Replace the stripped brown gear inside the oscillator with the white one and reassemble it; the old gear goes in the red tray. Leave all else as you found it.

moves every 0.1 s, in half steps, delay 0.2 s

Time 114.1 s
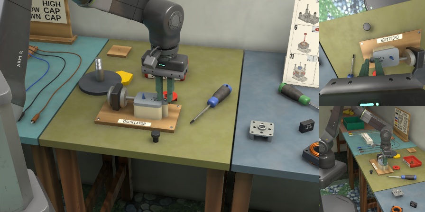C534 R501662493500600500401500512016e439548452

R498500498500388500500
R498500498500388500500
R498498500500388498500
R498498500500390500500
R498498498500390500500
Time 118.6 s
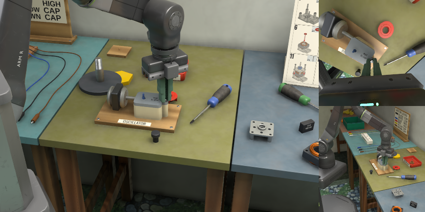C534 R501662493500600500597500524007e439548452

R498500500500604500500
R498500500500564498500
R498500498500522498500
hold
hold
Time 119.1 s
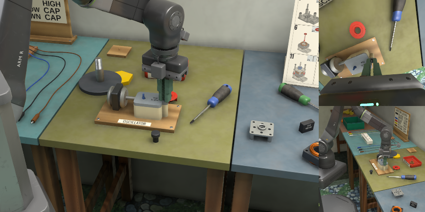C534 R501662493500600500585500447007e439548452

R498500500500500500510
R498500500500500500509
hold
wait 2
R500500498
R500498498500476500500
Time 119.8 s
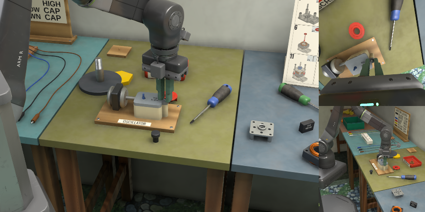C534 R501662493500600500584500446016e439548452

R498498498500432500500
R498498500500400500500
R498498500500388500500
R500498500500388500500
R500498498500388500500
